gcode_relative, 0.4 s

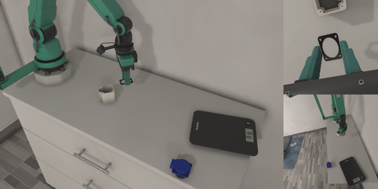R 392 29 96, 0 0 -100, -73 69 0, 33. Camera 877 -633 679, -41 66 -63, 85 52 -1

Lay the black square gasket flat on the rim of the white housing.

G91 G1 X-36.1 Y-35.8 Z-1.2 A0.0 B-0.1 C0.6 S31.8
